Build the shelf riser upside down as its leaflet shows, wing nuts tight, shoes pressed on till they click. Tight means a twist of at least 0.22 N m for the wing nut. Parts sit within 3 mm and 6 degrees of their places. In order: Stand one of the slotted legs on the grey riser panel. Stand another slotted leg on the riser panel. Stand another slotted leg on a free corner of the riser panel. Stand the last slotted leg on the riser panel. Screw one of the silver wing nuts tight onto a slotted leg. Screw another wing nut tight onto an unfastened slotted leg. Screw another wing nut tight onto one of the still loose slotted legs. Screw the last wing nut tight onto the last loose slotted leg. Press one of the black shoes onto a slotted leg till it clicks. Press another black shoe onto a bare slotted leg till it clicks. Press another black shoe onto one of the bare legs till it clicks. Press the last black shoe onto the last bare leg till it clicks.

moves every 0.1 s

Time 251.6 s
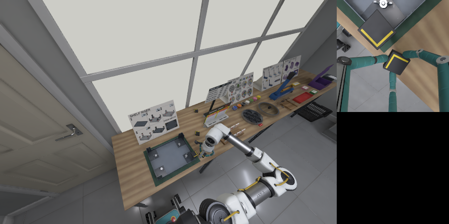C549 R566722331500600500572500570037t500483697i526514699m476513699e636663277

R495452497500498500500
R489452494501495500500
R477456489501490500500
R466462483502486500500
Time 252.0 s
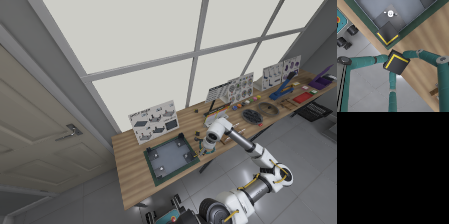C549 R562707329499600501568500574037t500483697i526514699m476513699e634661283

R457471479502482500500
R451480477503480500500
R446488474503478500500
R442492473503476500500
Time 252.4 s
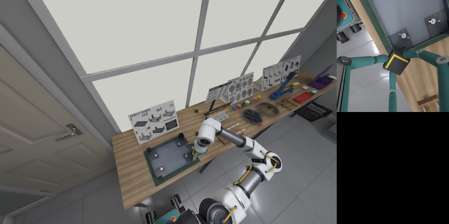C549 R543699321499600505545496589037t500483697i526514699m476513699e626656296

R439495471503475499500t500515496i470486490m530487490
R438496471503475499500
R437498470502476499500
R437499470502476500500
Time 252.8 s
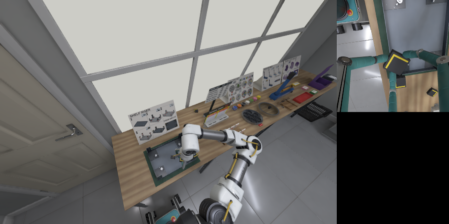C549 R520698311498600509515492599037t500483698i526514699m476513699e608649315

R437501470502477500500
R437503471502478499500
R438505471501479499500
R440507472501479499500
